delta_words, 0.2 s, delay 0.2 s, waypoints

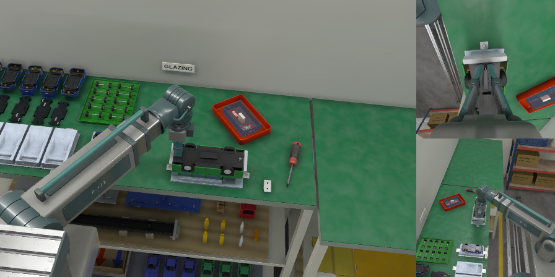R -28 1240 1060, 0 100 5, 9 -5 99, 6. Base. Camera 1337, 4 74 67, 100 -5 0

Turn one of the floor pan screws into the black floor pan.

R up 8 away 2 tipnear 2 open 16 B500500500
